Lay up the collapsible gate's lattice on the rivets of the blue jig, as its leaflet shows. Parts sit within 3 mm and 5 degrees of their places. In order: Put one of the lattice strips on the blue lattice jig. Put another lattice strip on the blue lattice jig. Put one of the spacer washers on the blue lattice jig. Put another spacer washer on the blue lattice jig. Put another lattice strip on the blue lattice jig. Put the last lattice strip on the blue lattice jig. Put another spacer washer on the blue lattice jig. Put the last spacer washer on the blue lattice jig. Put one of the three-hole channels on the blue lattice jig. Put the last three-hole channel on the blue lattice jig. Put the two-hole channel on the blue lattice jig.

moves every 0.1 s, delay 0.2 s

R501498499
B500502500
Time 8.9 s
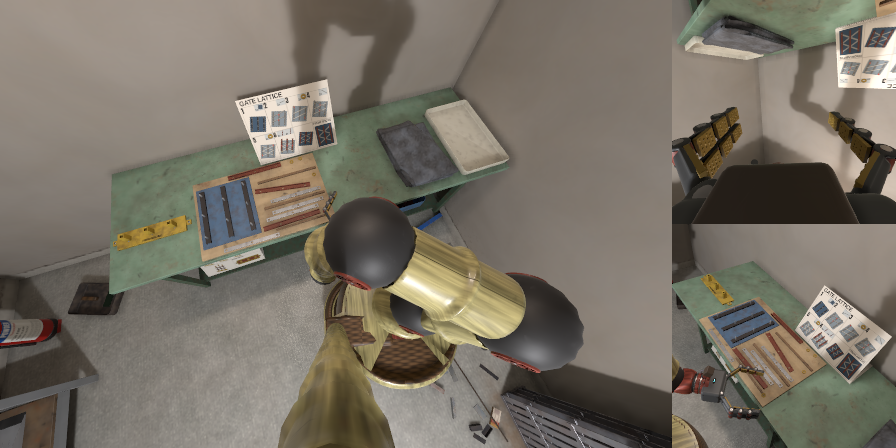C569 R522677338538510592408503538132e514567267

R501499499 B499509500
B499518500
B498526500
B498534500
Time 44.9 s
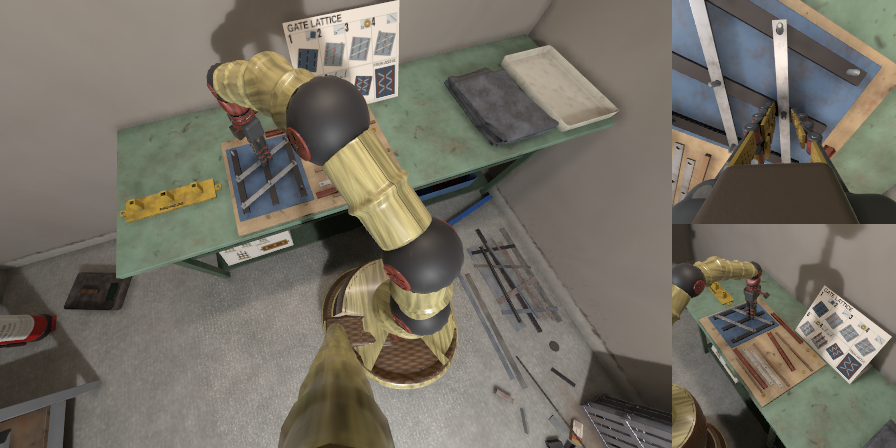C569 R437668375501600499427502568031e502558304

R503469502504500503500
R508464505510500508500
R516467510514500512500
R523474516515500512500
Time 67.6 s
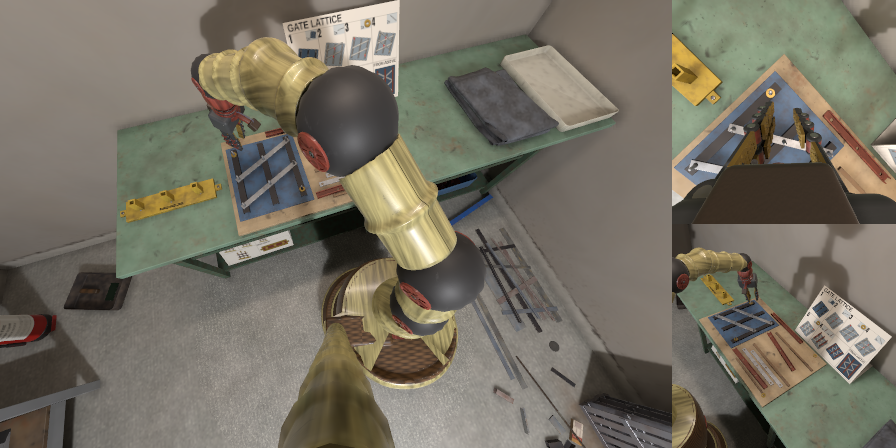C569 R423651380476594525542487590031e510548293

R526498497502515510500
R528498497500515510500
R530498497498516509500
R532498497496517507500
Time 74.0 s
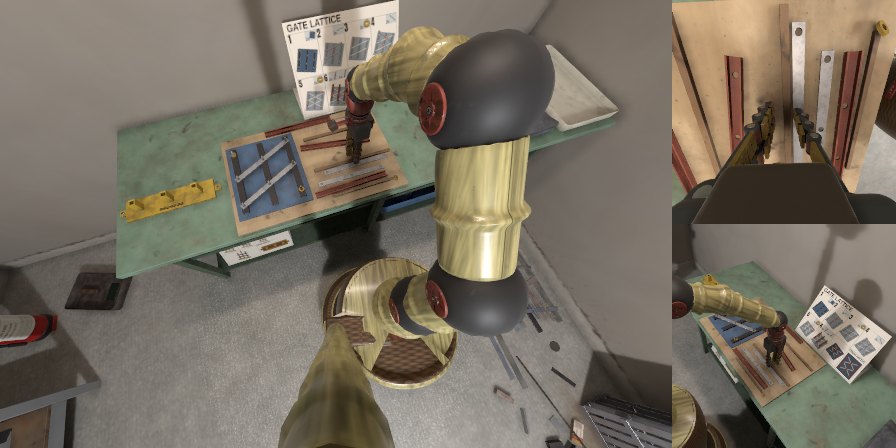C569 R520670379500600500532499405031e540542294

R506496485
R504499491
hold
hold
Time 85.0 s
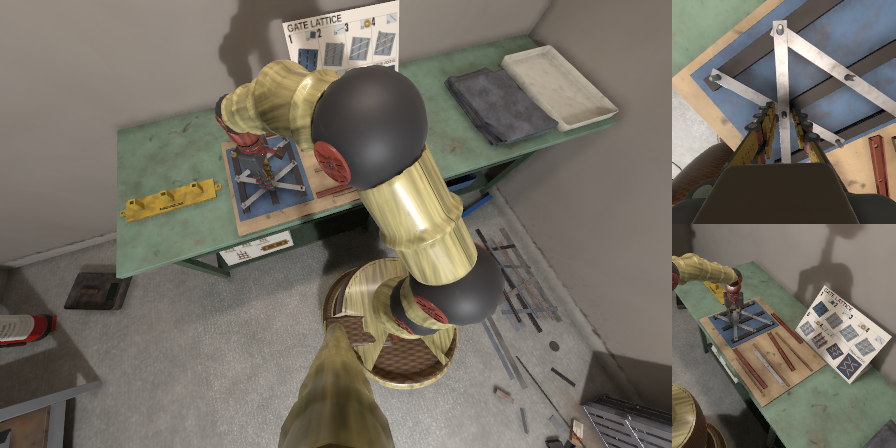C569 R447666349500600498519502598028e513544287

R519470505512495510500
R527476507514494511500
R532485510515494510500
R535492512515494508500
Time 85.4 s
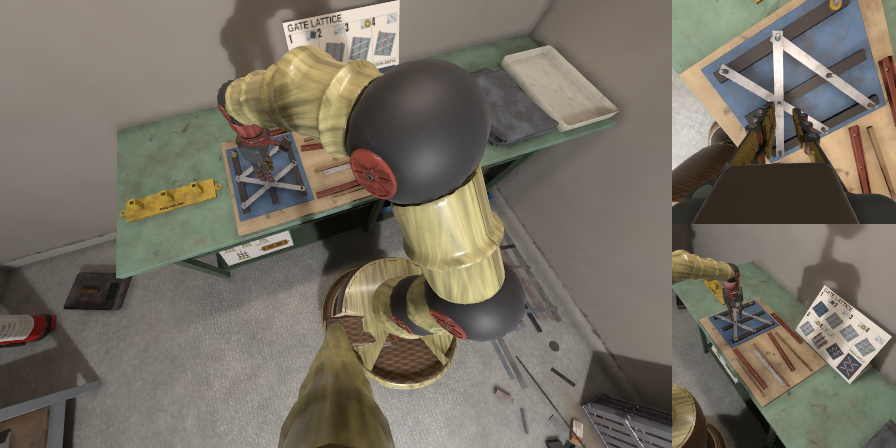C569 R450655351490599508514493599028e523537279

R537495512516495506500
R541497513516495504500
R546497514514494501500
R551498515510494496500
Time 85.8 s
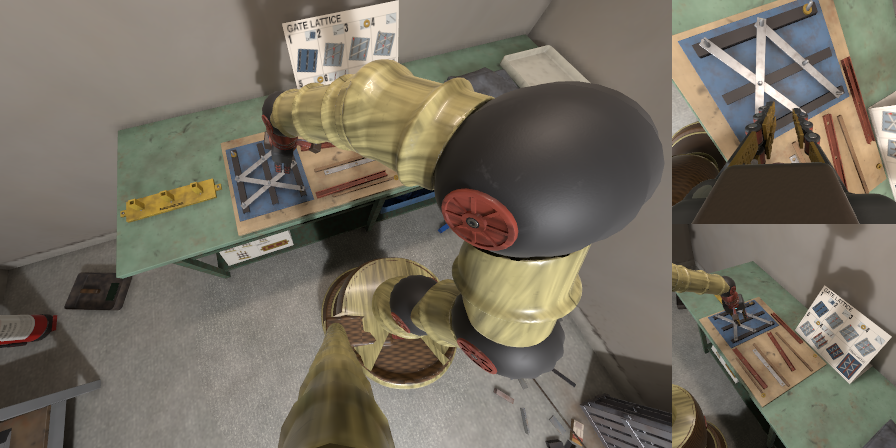C569 R464651356476593528508473596028e538533266

R553498516507494492500
R553499516505494490500
R553499516501494489500
R551499515495495487500
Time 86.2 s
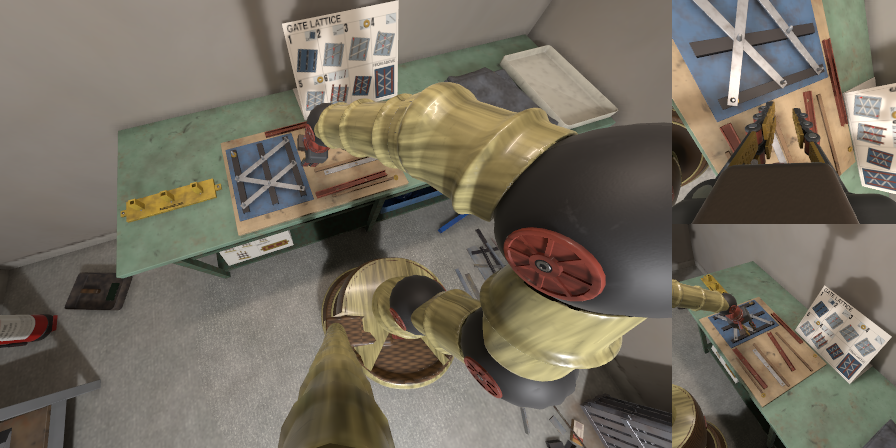C569 R484651363475588540499458591028e545533259

R547501514490495487500
R543504512487495488500
R539509510485495489500
R537514509484495490500
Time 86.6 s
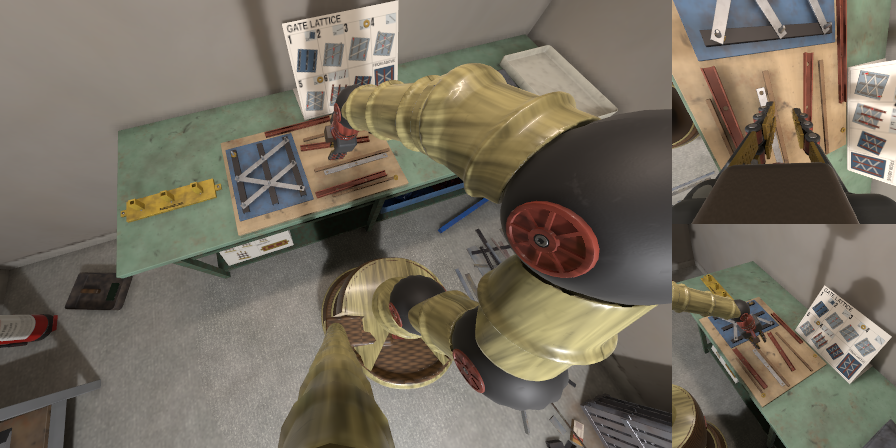C569 R504651369486593534484464592028e546532263

R530518507485495492500
R521521505487495494500
R512519502490496495500
R506515500493498497500
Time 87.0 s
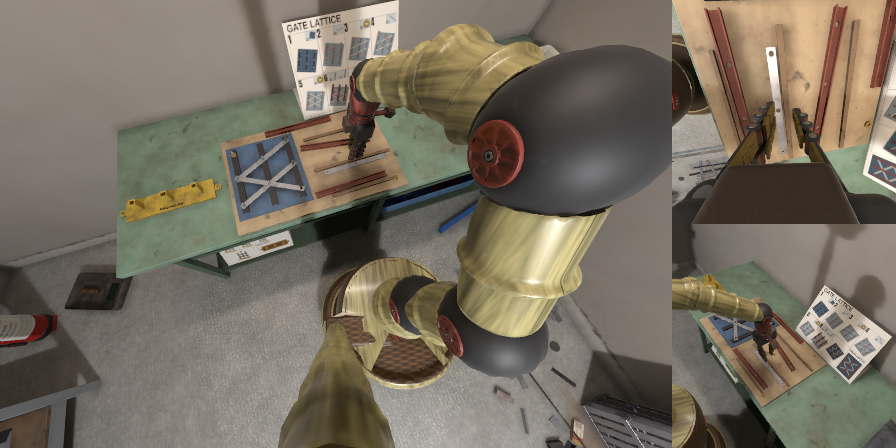C569 R519657373496599512473487595028e544534277

R503508499496499498500
R502503498
hold
R501499499500500500500
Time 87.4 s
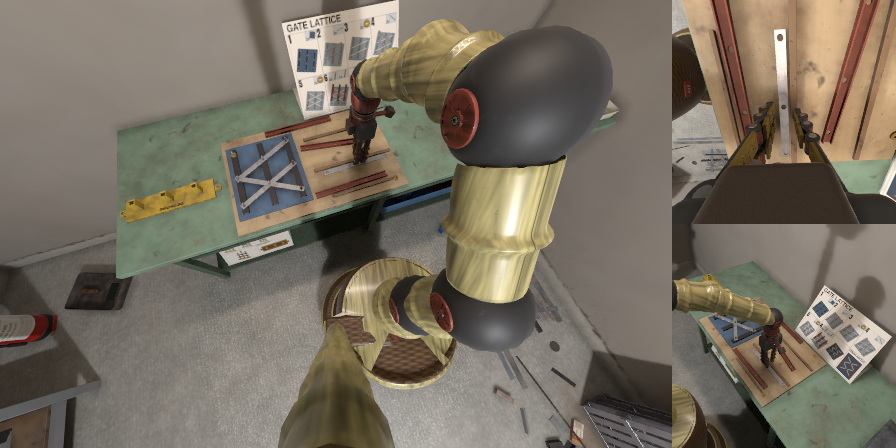C569 R522664373500600500469500595028e542537287

hold
R501500498
R503504494
R504507491
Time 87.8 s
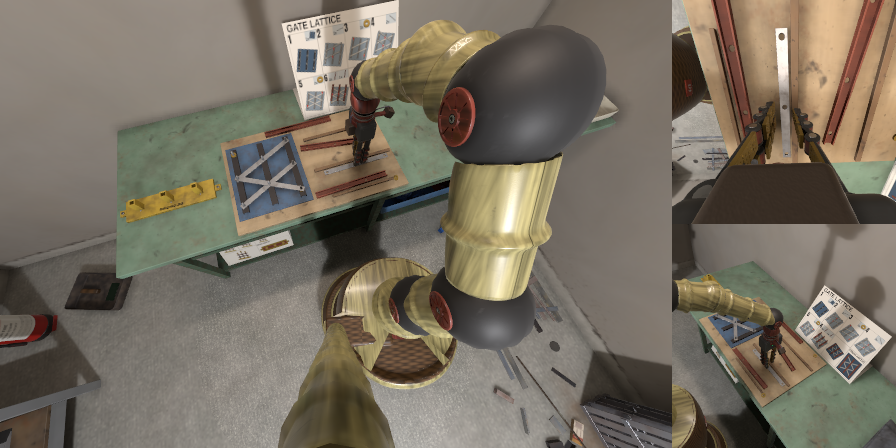C569 R522664373500600500468500595028e542538288

R504508490
R503507493
R502508496
R501508498
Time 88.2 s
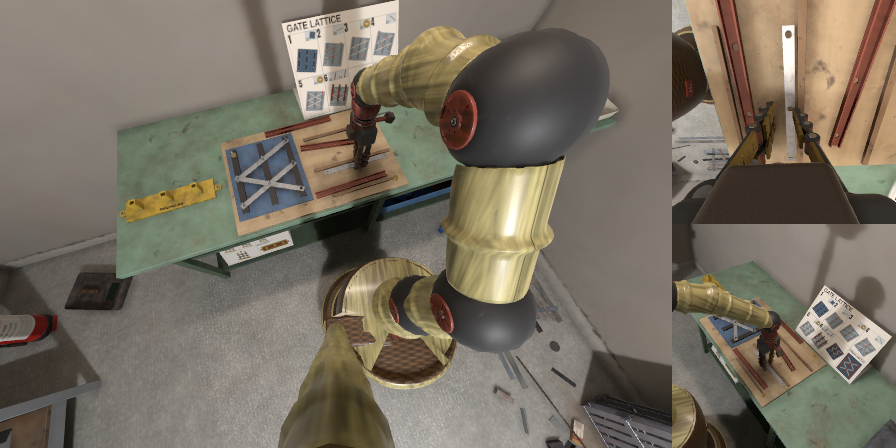C569 R523667371500600500469500595028e542538287

R501506499
R501503499
R501501499
R502500497
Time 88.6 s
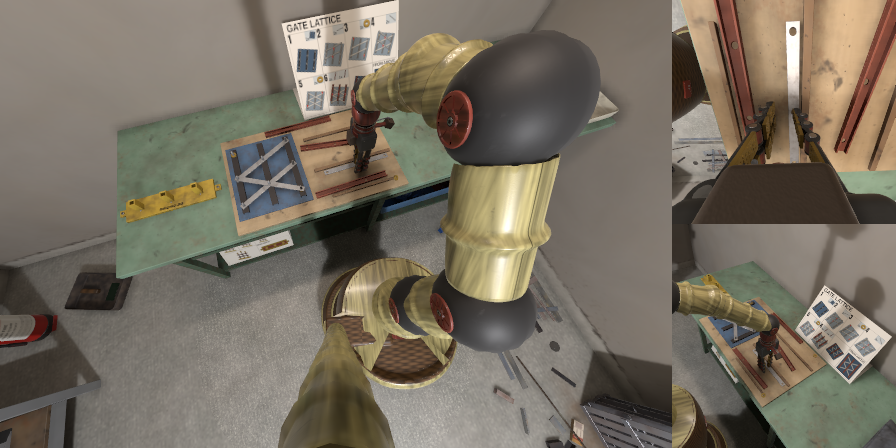C569 R523671370500600500469500595028e542538288

R503500493
R504500489
R505500487
R504500489
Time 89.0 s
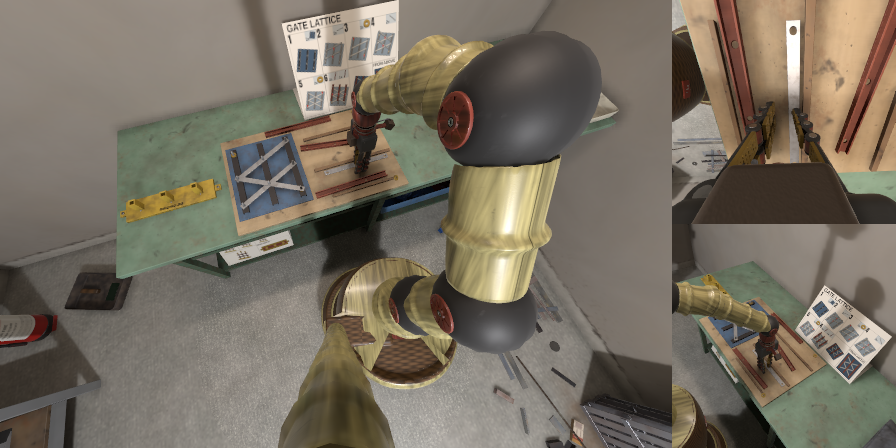C569 R524671369500600500469500595028e542538287

R503500493499499500500
R502498496
R501494498
R500489501
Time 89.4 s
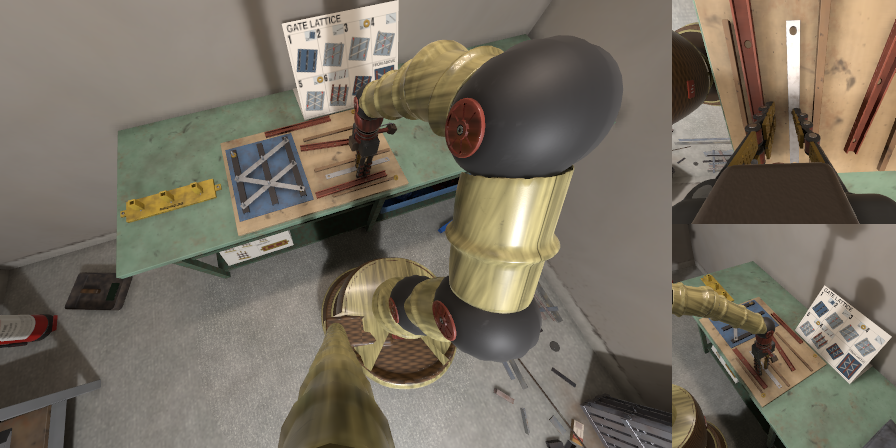C569 R525671366500600500468500595028e543537285

R499487506
R498490509
R497495511
R498498508
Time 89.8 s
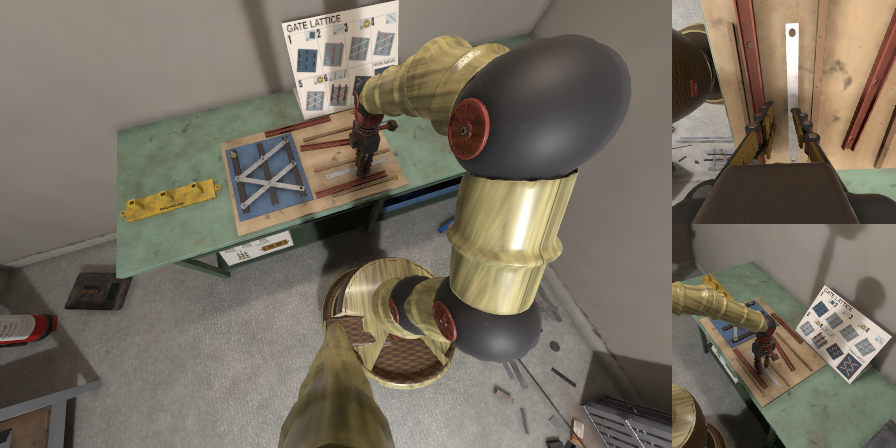C569 R525668366500600500468500595028e543537284

hold
hold
hold
hold
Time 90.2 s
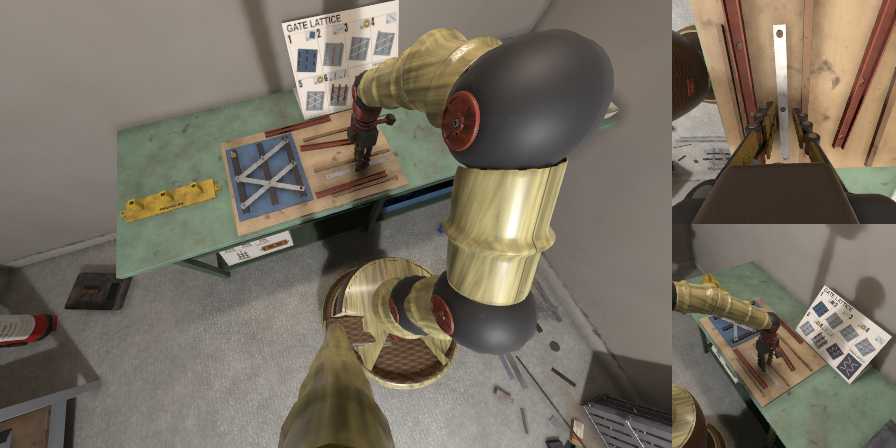C569 R524667369500600499468501595028e543537286

R500502499
R501506498
R501508498
R501508499
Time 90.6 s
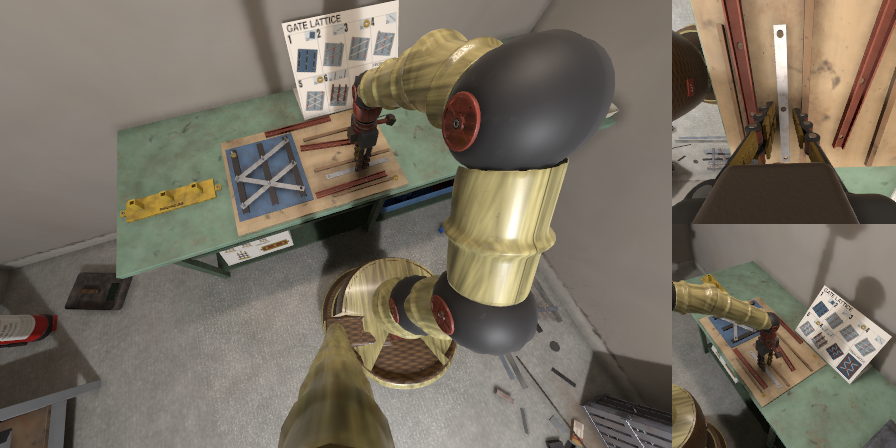C569 R524668370500600500468500595028e542537286

R501506499
R501504499
hold
hold
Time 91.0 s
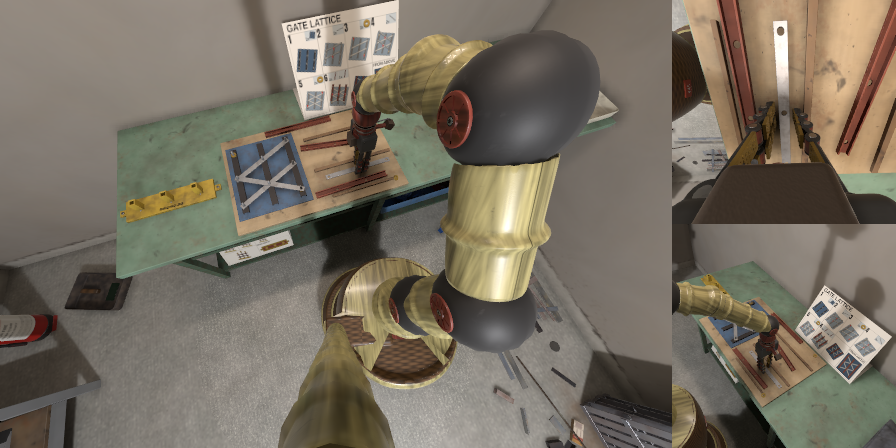C569 R524672369500600499468501595028e542539288

R501499499501500500482
hold
hold
hold
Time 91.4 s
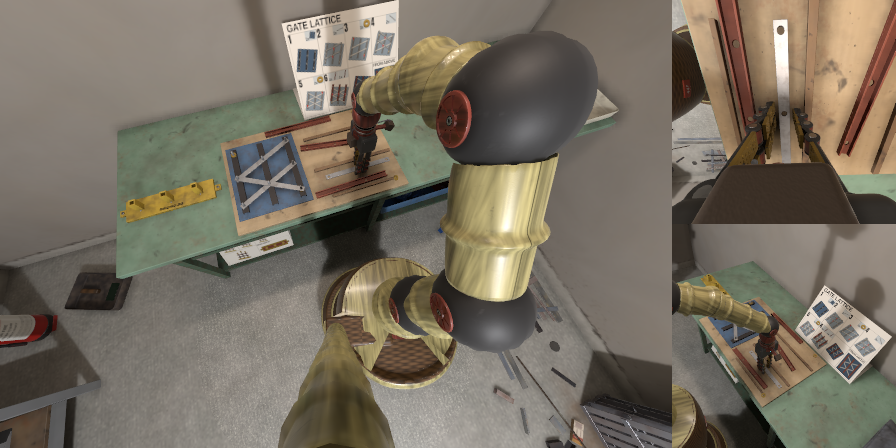C569 R524672369500600500468500595028e542539288

hold
hold
hold
hold
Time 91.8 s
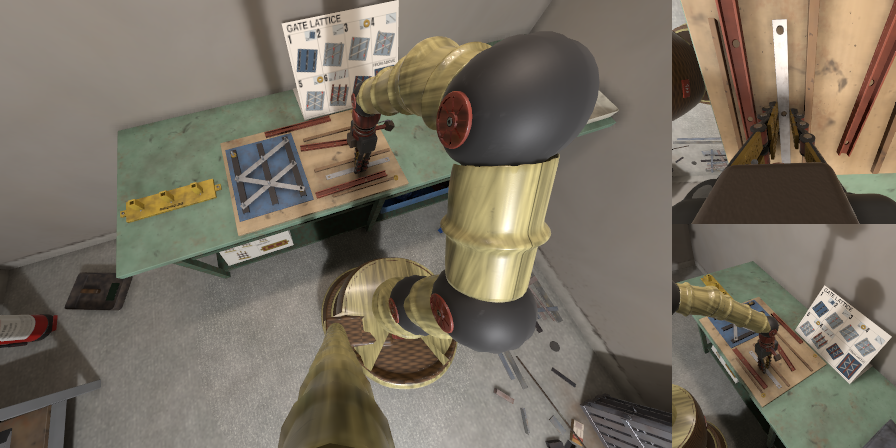C569 R524672369500600500468500595018e542539288

R501488500
R500475500
R494460500500503500500
R486454499500506500500
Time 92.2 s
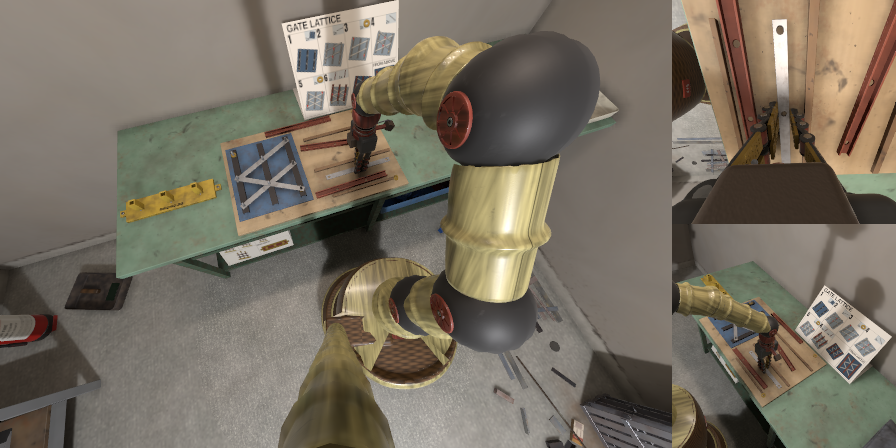C569 R524671369500600500468500595018e542538287

R473460501500507500500
R460472502499508501500
R451485504499508501500
R448494504500508501500
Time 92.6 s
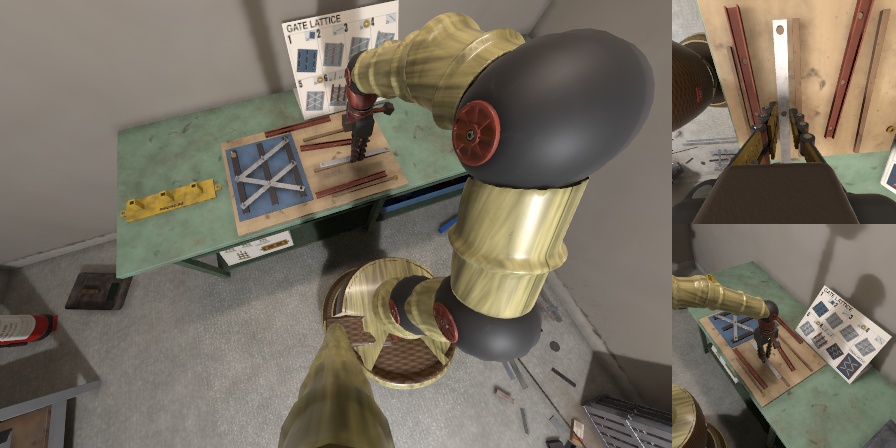C569 R517655370501600501474499597018e542534281

R447498503500508501500
R447498502500508501500
R447498503500507501500
R447498503501507502500
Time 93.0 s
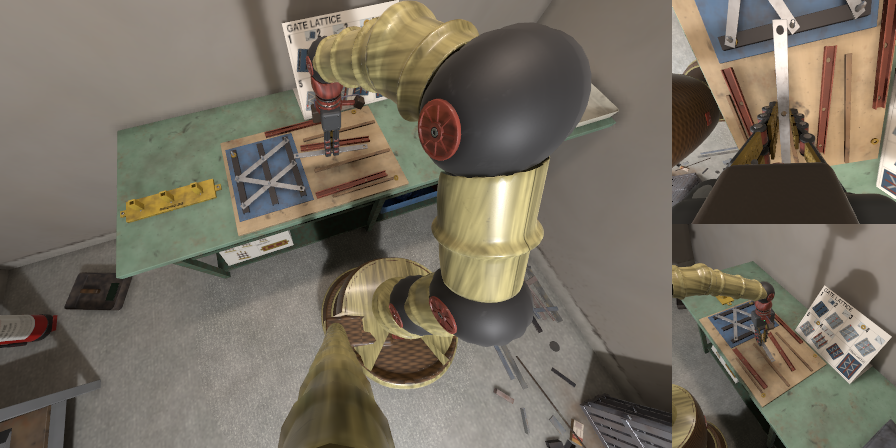C569 R496651371501600500486500599018e535536285

R447498503501508502500
R447498503500508502500
R447499503500508501500
R448500504500508501500
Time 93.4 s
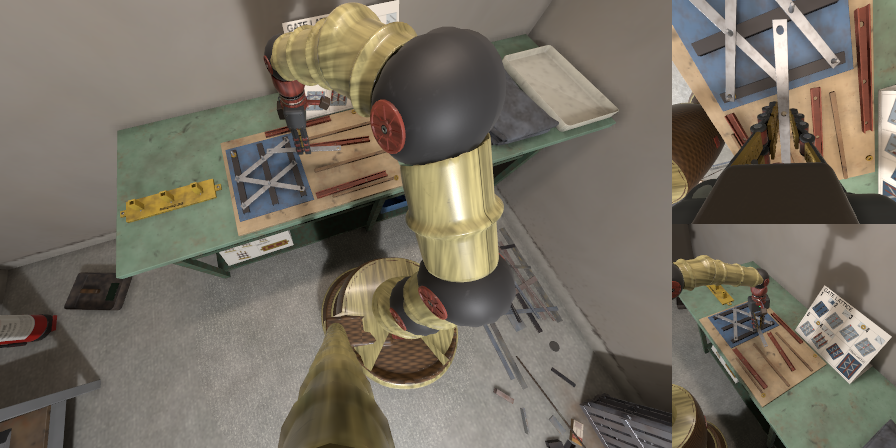C569 R474651373501600500497500600018e525540291

R448503503501507501500
R450507503501507501500
R460512502501507501500
R471517501500506502500
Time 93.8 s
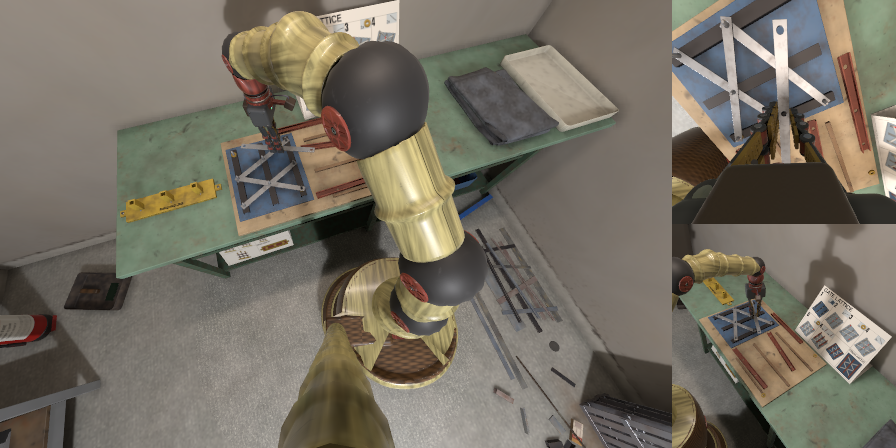C569 R452652374501600500508500600018e513546297

R484517500500504502500
R494513500
R500506500501501501500
R501501499
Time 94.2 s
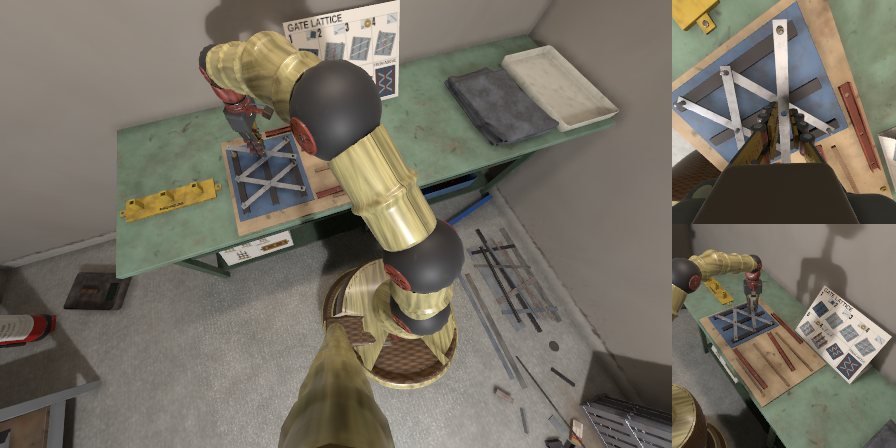C569 R438659375501600500517500599018e505553302

hold
hold
hold
R501500499499500499500
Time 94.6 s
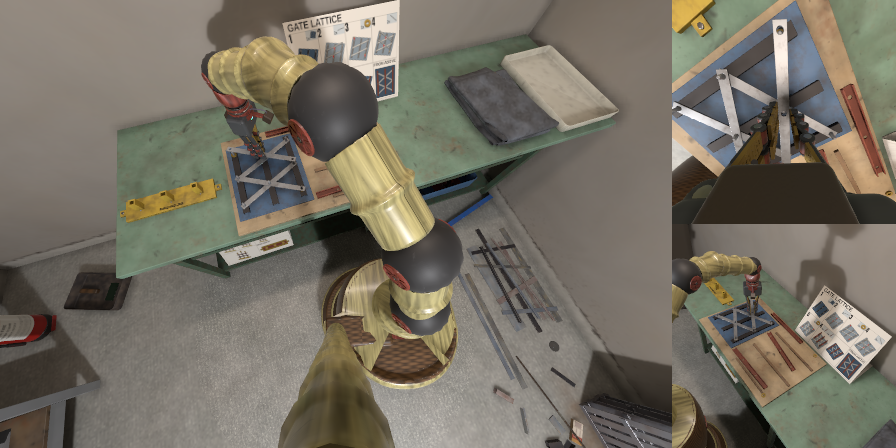C569 R438661375500600500518500598018e504553302

R501501499498500499500
R501503499498500499500
R501502499
R501502499
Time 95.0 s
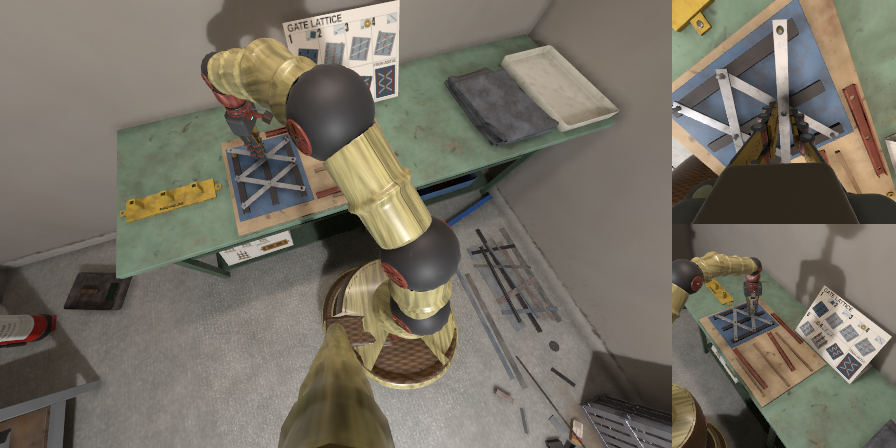C569 R438662375501600498518501598018e503554303

R501502499
R501503499
R501503499
R501502499
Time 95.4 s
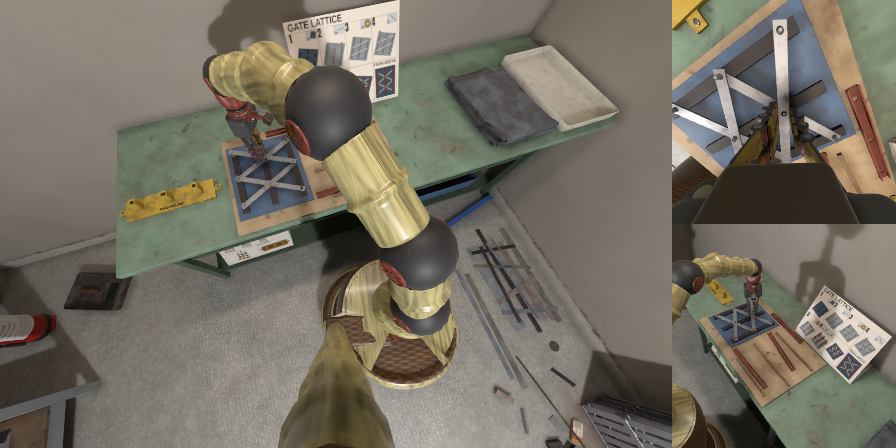C569 R438664375502600498518502598018e503555304

R501502499
R501502499
R501502499
hold
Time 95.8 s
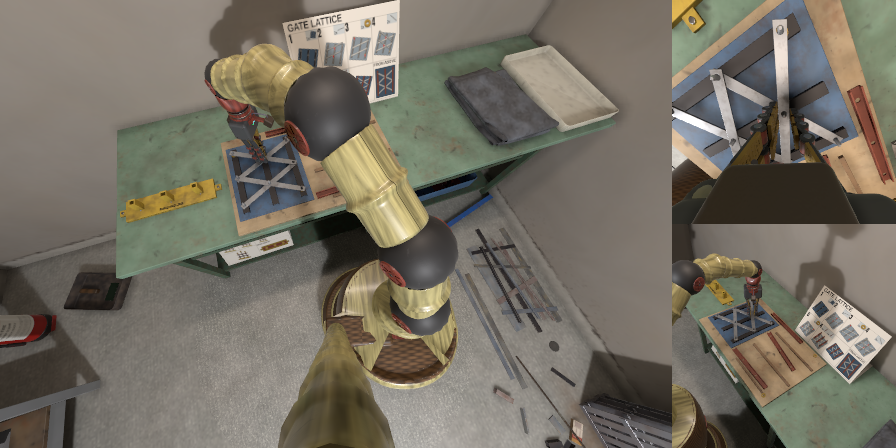C569 R438666375502600498518502598018e502556304

R501499499
hold
hold
hold
R501499499500500500514
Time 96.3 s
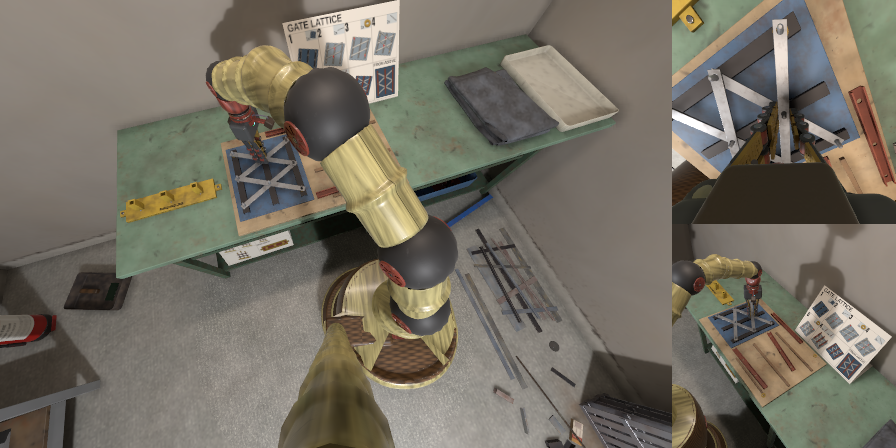C569 R438667375501600498518502598018e502556304

hold
hold
hold
hold
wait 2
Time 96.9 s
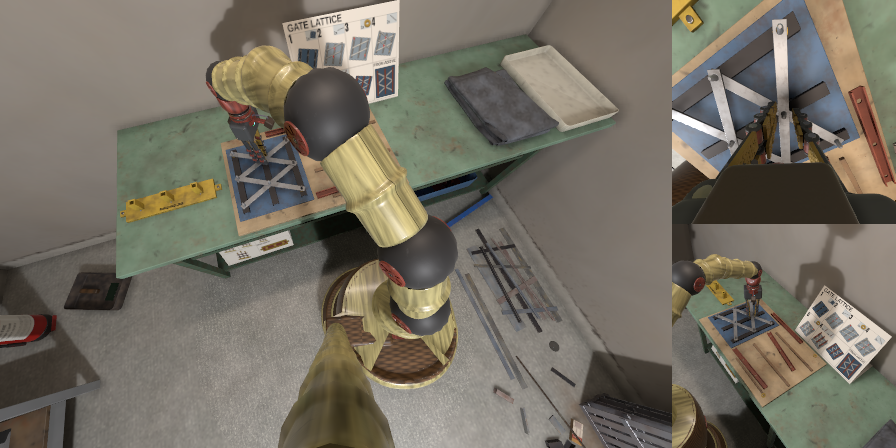C569 R438667375501600498518502598030e502556304

hold
R501492499
R501482499
R503471502503501503500
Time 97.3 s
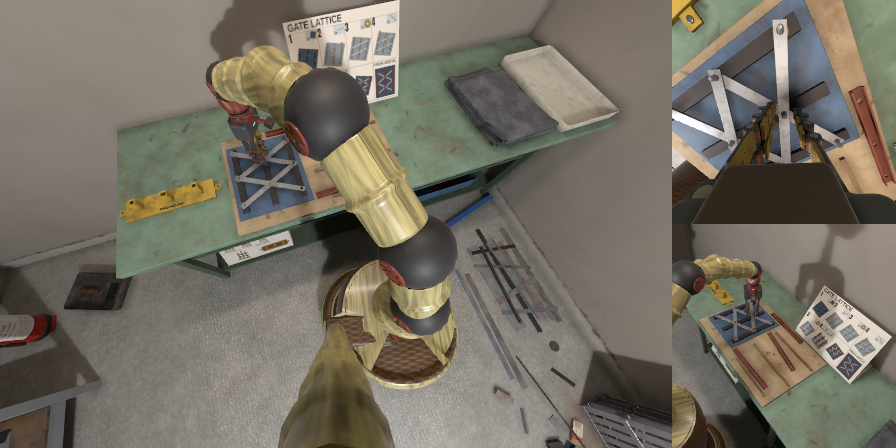C569 R438667375502600498518502598031e502556305

R507466505508504507500
R514469509512505510500
R521477514513505512500
R525485518514505512500
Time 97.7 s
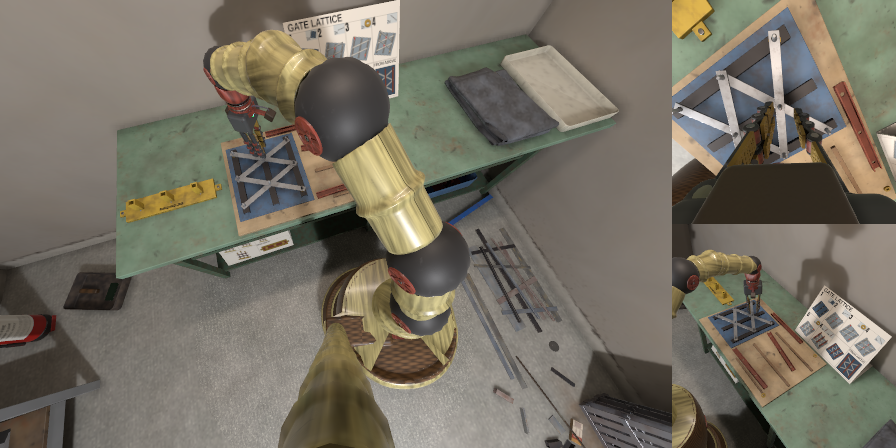C569 R439656377495600506522496598032e507551300

R527491520514506511500
R527494520514506510500
R528496521514506510500
R532497524513506509500
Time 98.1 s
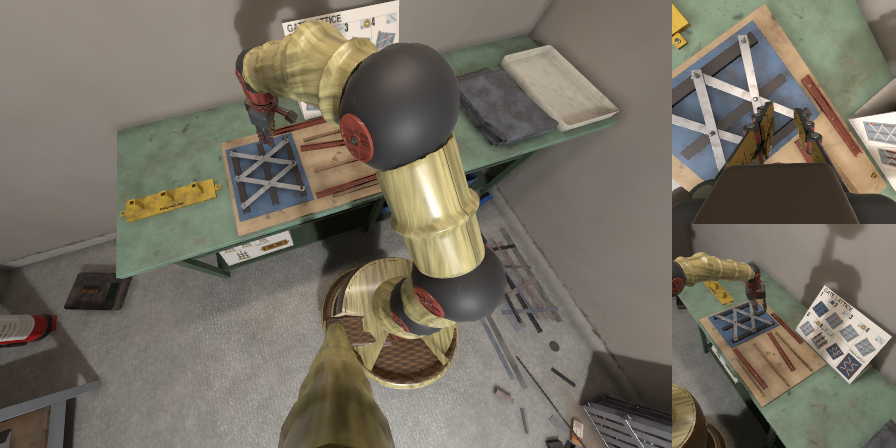C569 R449651385480594526532481593032e519542291

R539497528511508506500
R544498531507509503500
R545498532503509501500
R545499532501509500500
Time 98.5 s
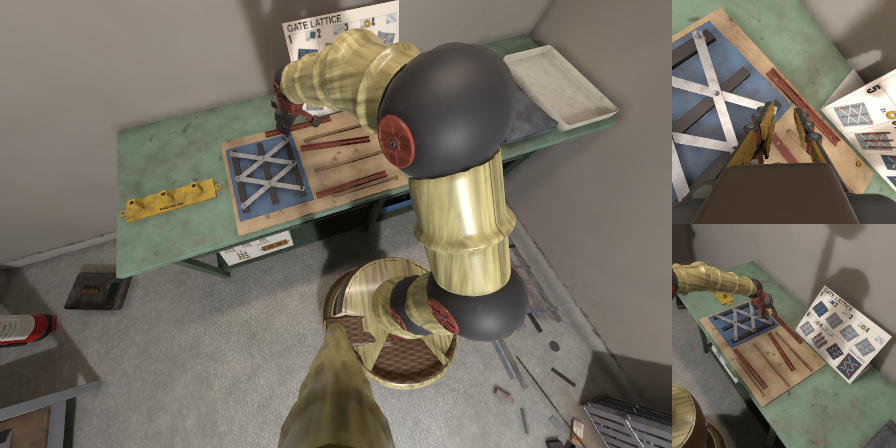C569 R463651396474586544544470585032e528540287

R545498532501509500500
R545498531501509500500
R546498531501510500500
R546498531499510499500
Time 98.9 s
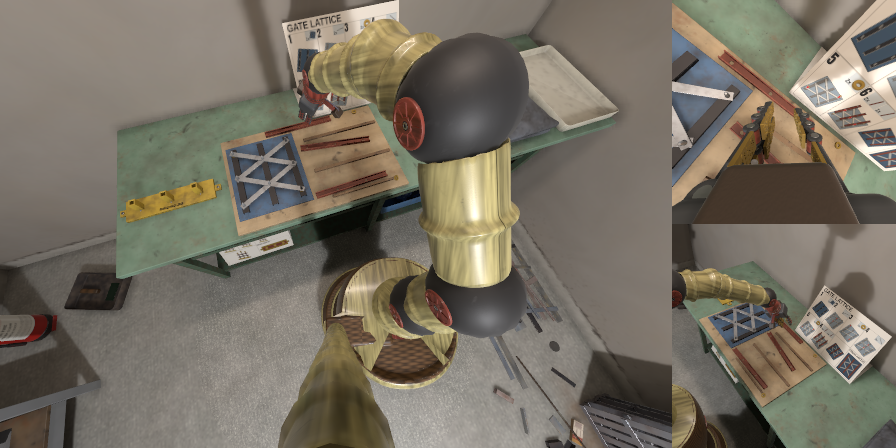C569 R482651410479585548554469578032e533541291

R545498532497509498500
R542499530493509498500
R538501525488508497500
R533502521484507496500
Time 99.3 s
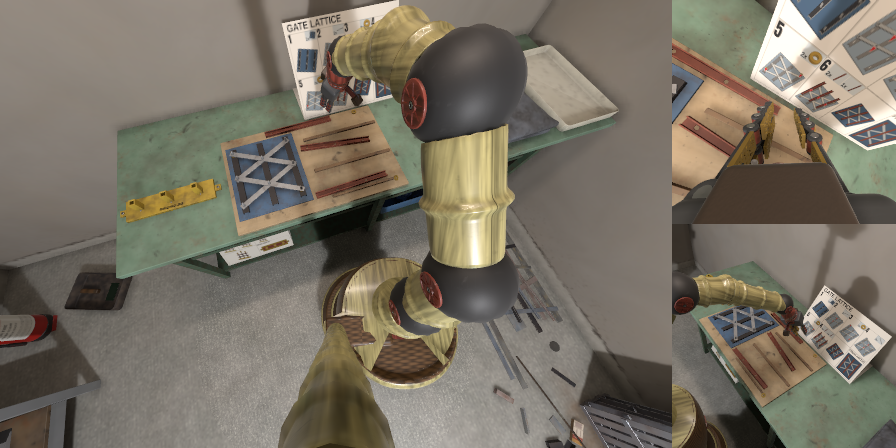C569 R500651424486587548564471571032e536543299

R530505519483507495500
R529510517483507496500
R526515516483506497500
R522518512484505497500
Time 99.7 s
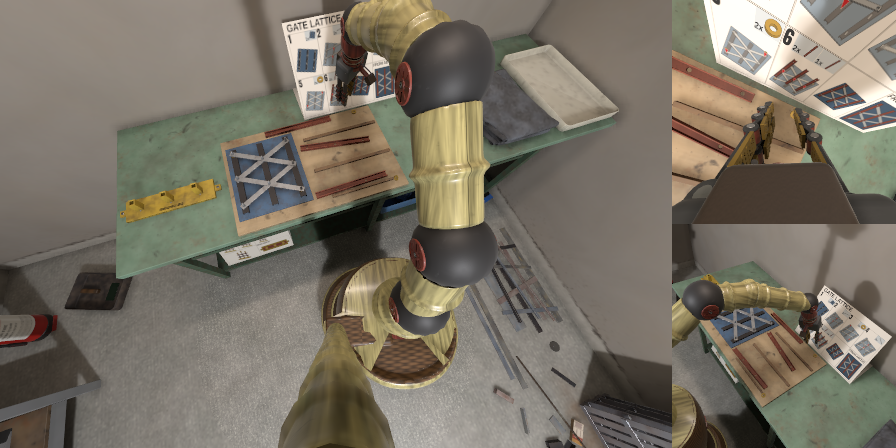C569 R513653433494596528570484570032e537550314

R514520507486505497500
R508517503490504498500
R504512500493503499500
R502506499496502499500
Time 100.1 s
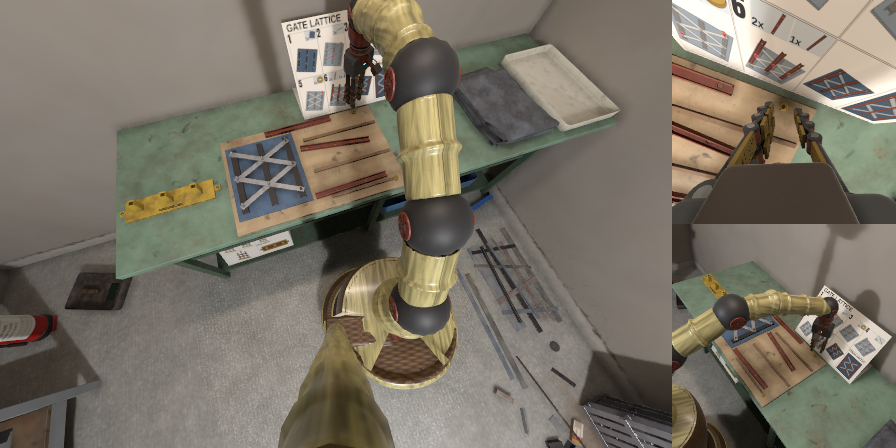C569 R521661437499600505574497567032e538564330

R501502499
hold
hold
hold
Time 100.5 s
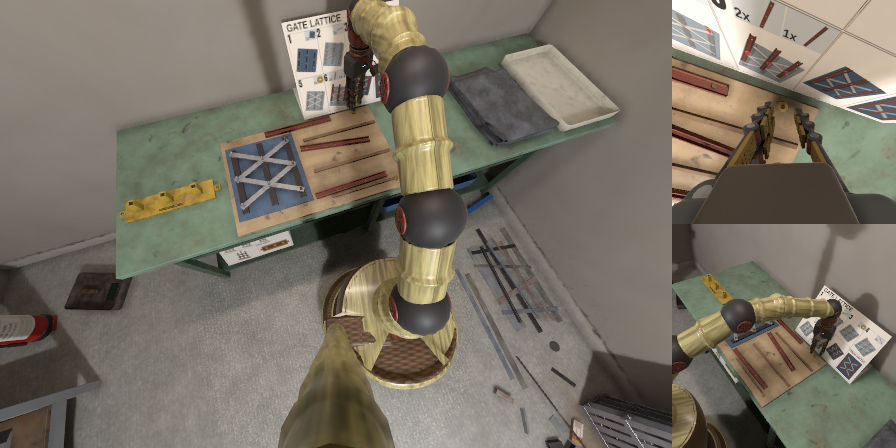C569 R521664437500600500576500565032e537569336

R500505499
R499512499500499501500
R500515498
R501513499
R501510499
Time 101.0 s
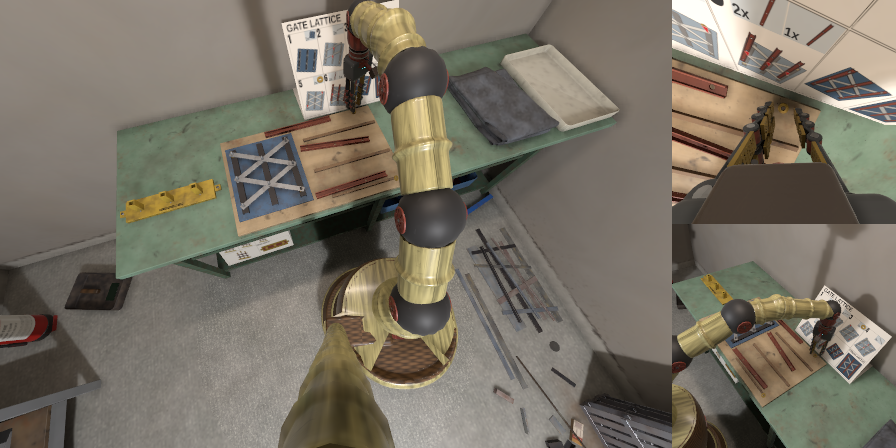C569 R521667437500600500575500566032e537570336

R501507499
R501503499
hold
hold
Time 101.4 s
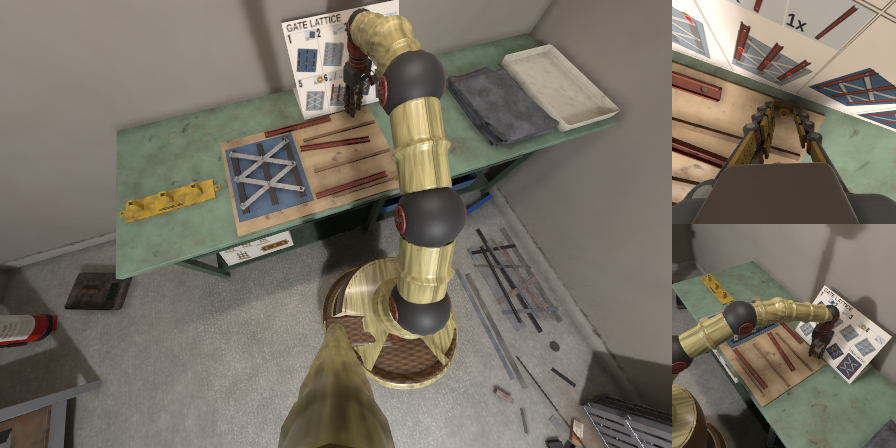C569 R521672437500600500575500566032e537572337

R501499499500500500480
R501500499
hold
hold
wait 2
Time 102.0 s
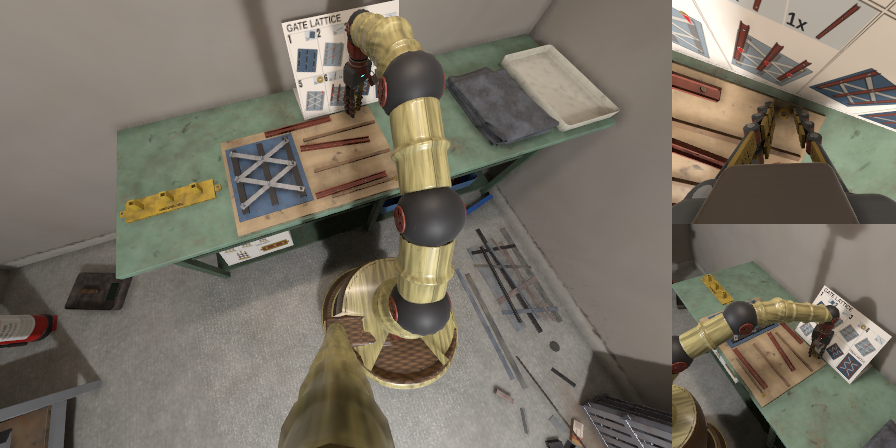C569 R521672437500600500575501566029e537572338

R501499499
hold
hold
hold
R501487499
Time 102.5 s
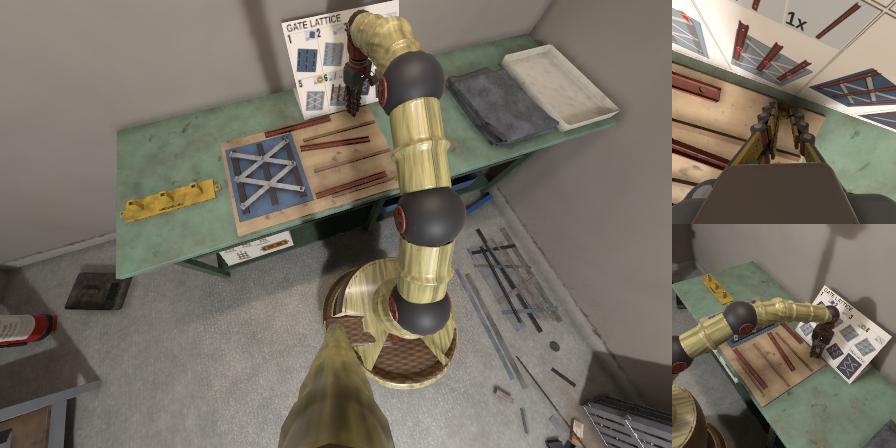C569 R521672437500600500575500566018e537572338

R501475498501501500500
R499465498507504501500
R496464496513506503500
R490466493517508504500
R485471490517508505500
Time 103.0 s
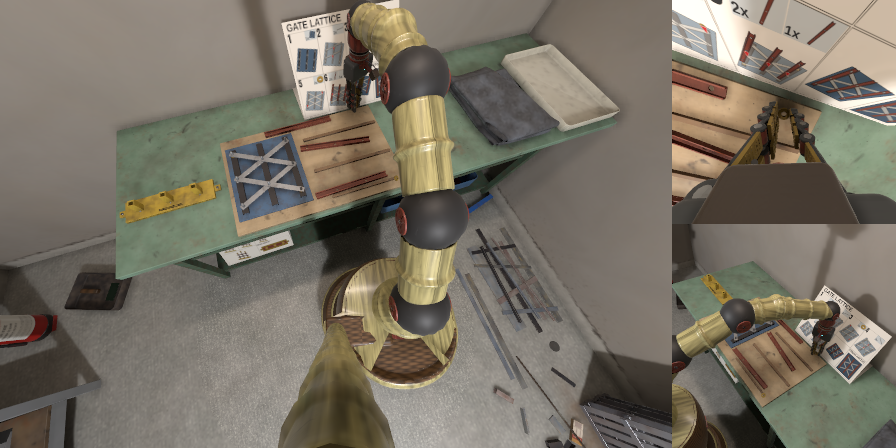C569 R521665437499600504577498564018e538567333

R479478487516508506500
R475484485516507507500
R472490483516507509500
R470494481514507510500
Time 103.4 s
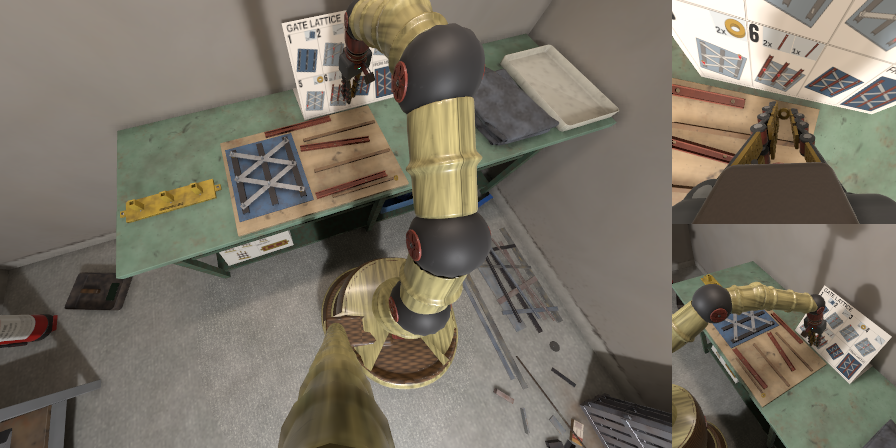C569 R515653434495596528584489553018e538552317

R466496478510508511500
R460498474506509512500
R455498471502510513500
R454498469497510512500
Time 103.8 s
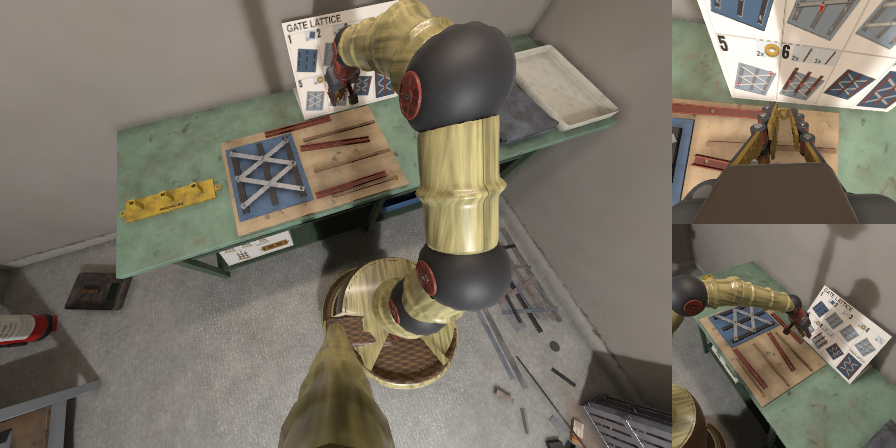C569 R502651427487587548591491540018e536545302

R455498470492510510500
R458499472488510508500
R464500475485509504500
R470501478483508500500
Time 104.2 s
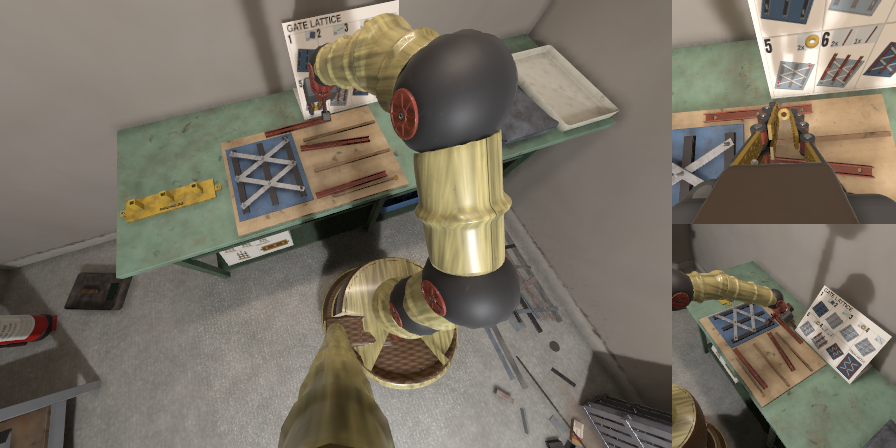C569 R483651414481586548597507525018e532542295

R473501480482508498500
R474503480482508497500
R474507481483508496500
R476511482484508494500
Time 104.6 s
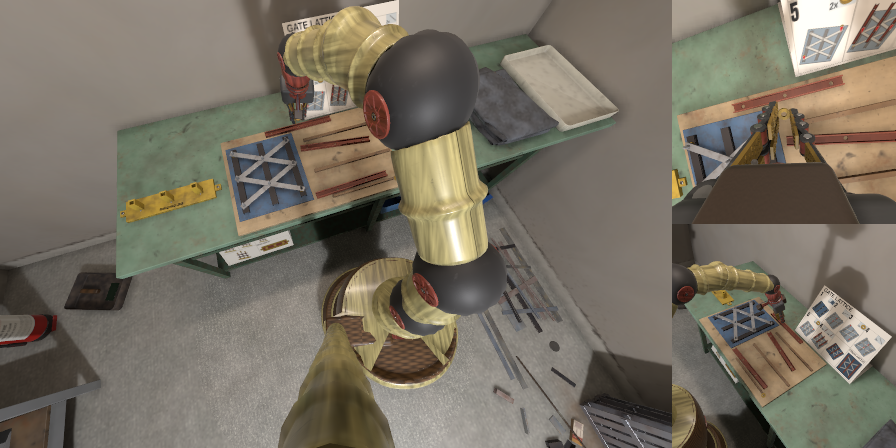C569 R469652405485594530599512510018e525544299

R482514486486507494500
R489515490488506495500
R495513494491504497500
R499510497495503497500
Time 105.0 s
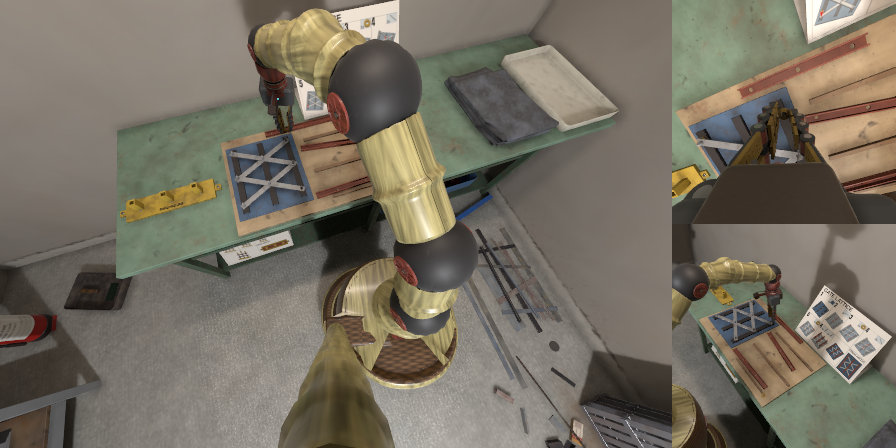C569 R459656398495599509600505497018e515551307

R501504498
hold
hold
hold
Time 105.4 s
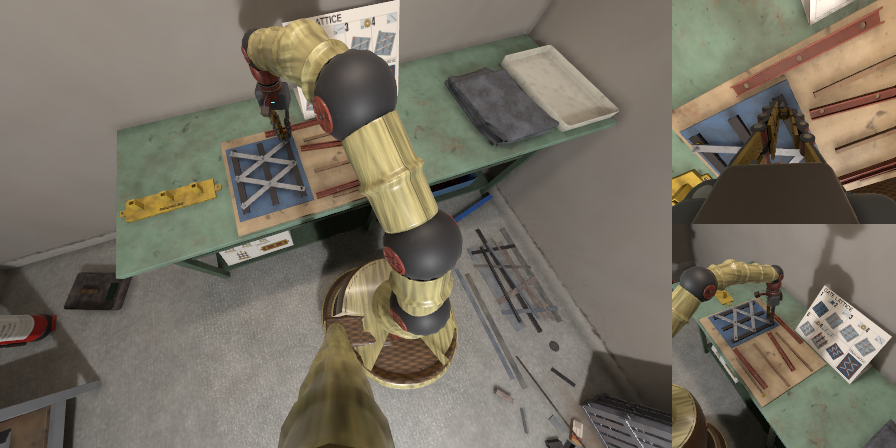C569 R457661396500600500600500492018e511556312

hold
R499500499
R498501498
R499502498
